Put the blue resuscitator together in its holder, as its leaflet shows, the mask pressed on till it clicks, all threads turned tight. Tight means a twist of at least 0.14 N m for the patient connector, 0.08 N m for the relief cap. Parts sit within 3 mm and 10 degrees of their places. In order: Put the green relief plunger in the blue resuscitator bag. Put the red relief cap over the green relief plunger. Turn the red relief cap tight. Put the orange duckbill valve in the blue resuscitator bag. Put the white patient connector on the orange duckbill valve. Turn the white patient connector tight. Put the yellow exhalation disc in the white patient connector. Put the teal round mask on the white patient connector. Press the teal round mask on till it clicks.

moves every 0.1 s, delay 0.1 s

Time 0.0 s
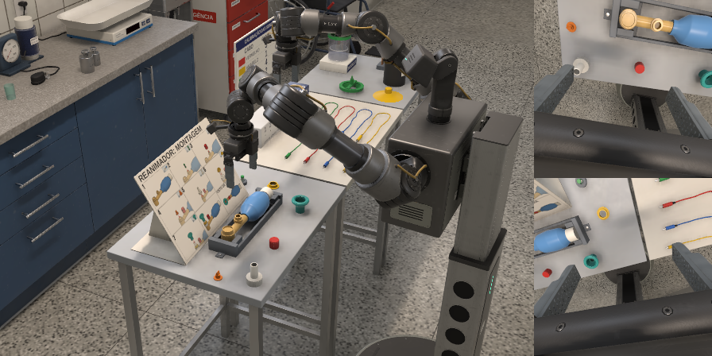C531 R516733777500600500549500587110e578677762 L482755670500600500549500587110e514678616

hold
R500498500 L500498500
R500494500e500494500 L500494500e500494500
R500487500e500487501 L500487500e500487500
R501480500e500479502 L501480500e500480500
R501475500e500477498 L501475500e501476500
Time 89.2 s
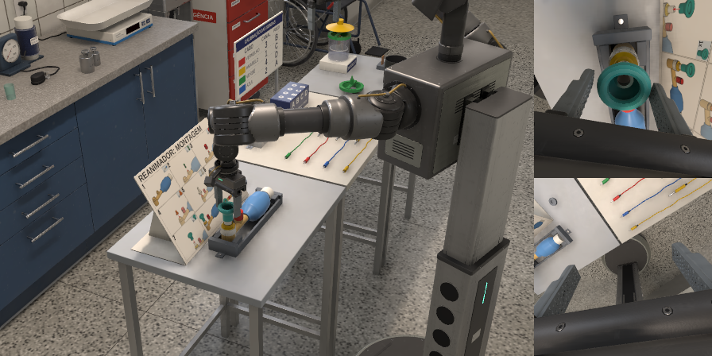C531 R546690805500600500571500570110e602634774 L471788677500600500429500570066e480691625

hold
L501503500
L501510500
L500519500
L500525500
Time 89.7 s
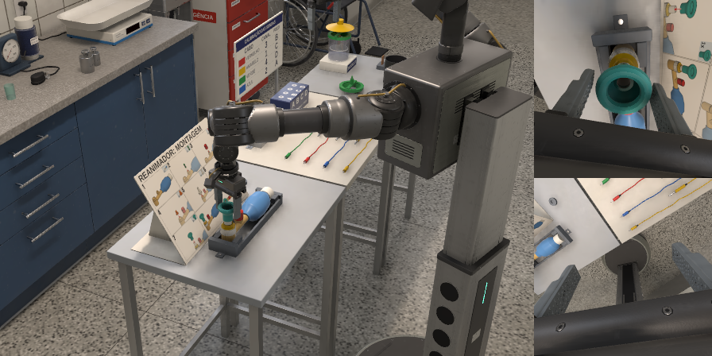C531 R546690805500600500571500570110e602634774 L471790677500600500429500570066e480691625

L500528500e499519504
L500527500
L500522500
L500516500
L501512500
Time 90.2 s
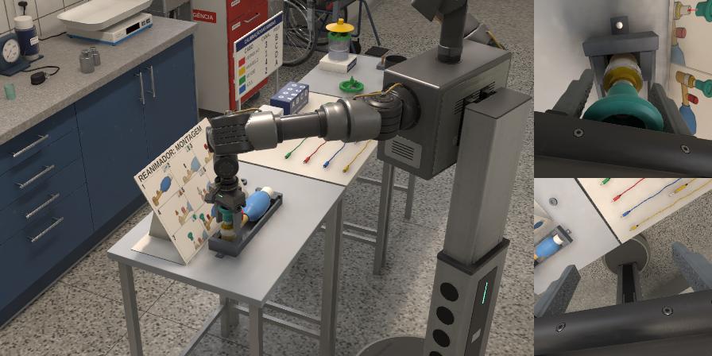C531 R546690805500600500571500570110e602634774 L471802677500600499429501570066e480699627

L501511500
L500509500
L500512500
L500514499
L500516500
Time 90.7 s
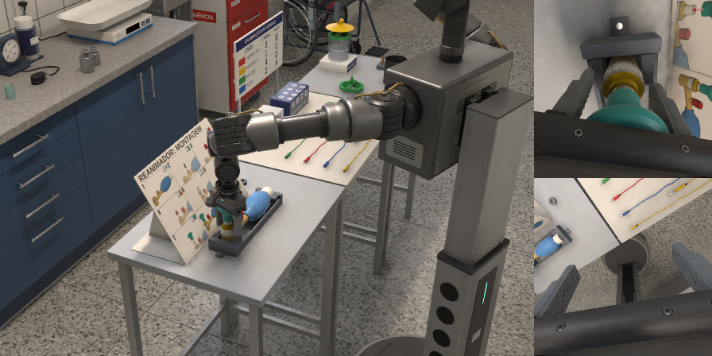C531 R547690805500600500571500570110e602634774 L471805677500600500429500570066e479701628

L500517500
hold
hold
hold
L500512499
L500506499
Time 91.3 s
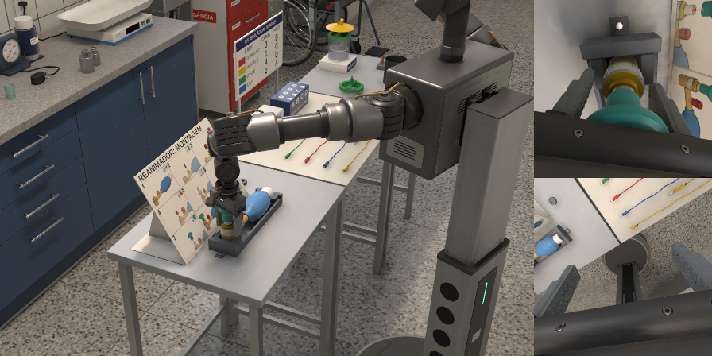C531 R547690805500600500571500570110e602634774 L471805677500600500429500570066e479701628

L500503500
L500500500500500500485
hold
hold
hold
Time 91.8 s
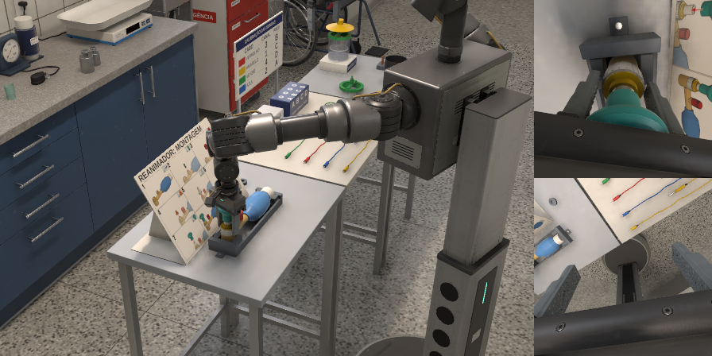C531 R546690805500600500571500570110e602635774 L471805677500600500429500570053e480701628

hold
L501499500
L501498500
L500497500
L500496500
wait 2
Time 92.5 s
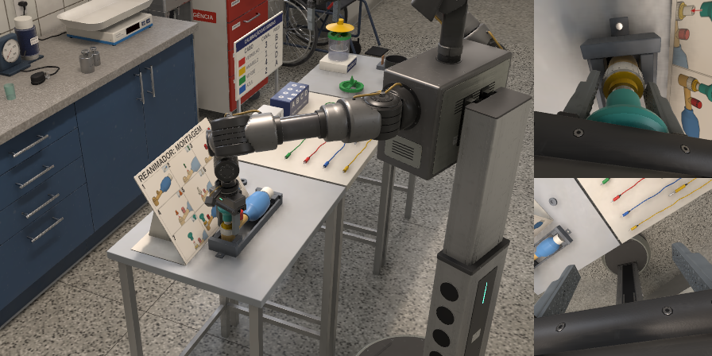C531 R546690805500600500571500570110e602634774 L471804677500600500429500570053e480700628

hold
L500501501
L500503501501500500516
L501503500
hold
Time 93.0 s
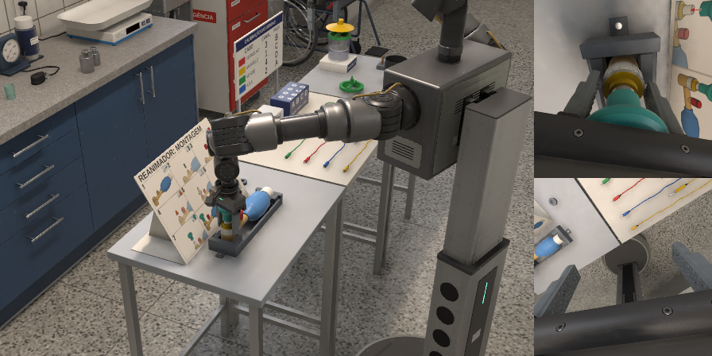C531 R546690805500600500571500570110e602634774 L471804677500600500429500570058e480700628

hold
L500499500
L500491500
L500481500
L500469500
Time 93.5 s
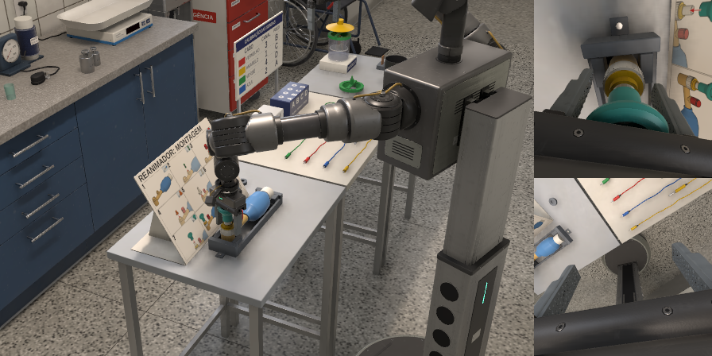C531 R546690805500600500571500570110e602634774 L471803677500600500429500570069e480700627

L501460500
L501452501e503475490
L502449500
L507450497
L516456492e507480485
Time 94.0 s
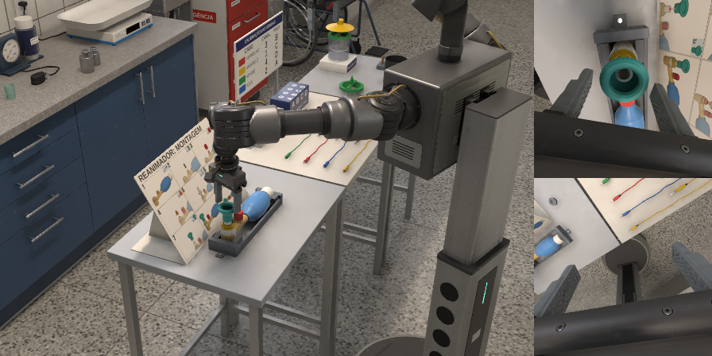C531 R546690805500600500571500570110e602634774 L472782677499600501429499570069e481691622

L527470487e508483483
L534484483
L534495483499500499500
L526498487
L514499493
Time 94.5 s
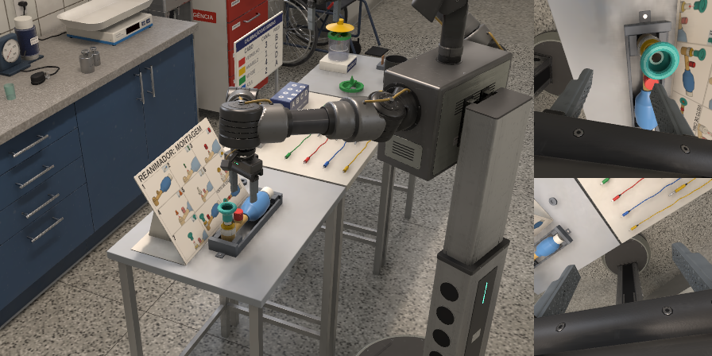C531 R546690805500600500571500570110e601635773 L485771671499600500429499570069e485685614

hold
L501500501
hold
hold
hold
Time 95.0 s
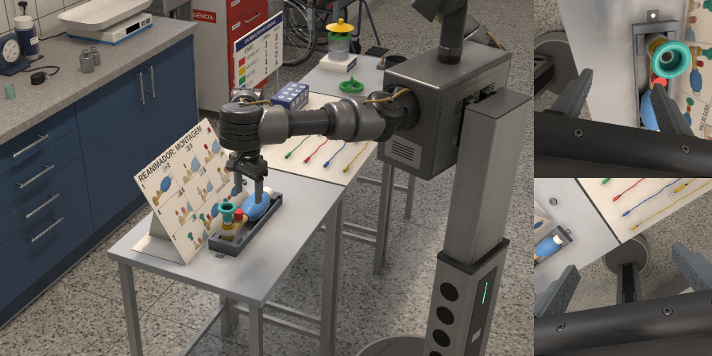C531 R546690805500600500571500570110e601635773 L487771670500600500429500570069e485686612

hold
hold
hold
hold
hold
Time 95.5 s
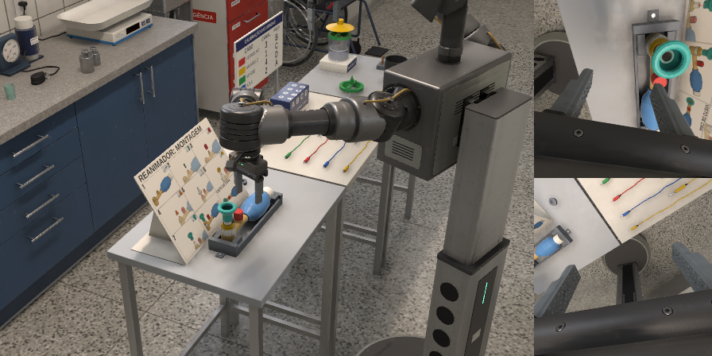C531 R546690805500600500571500570110e601635773 L487771670500600500429500570069e485686612

hold
hold
hold
hold
hold
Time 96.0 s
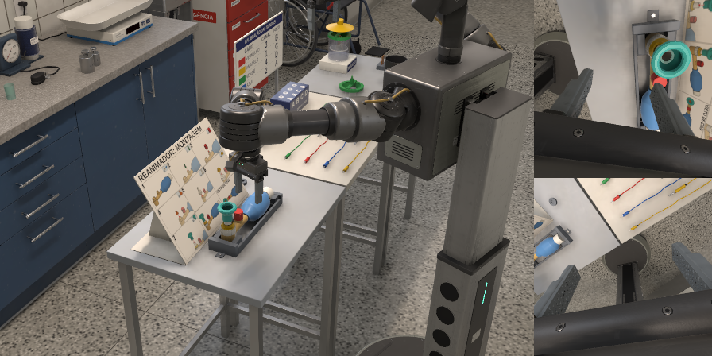C531 R546690805500600500571500570110e601635773 L487771670500600500429500570069e485686612

done
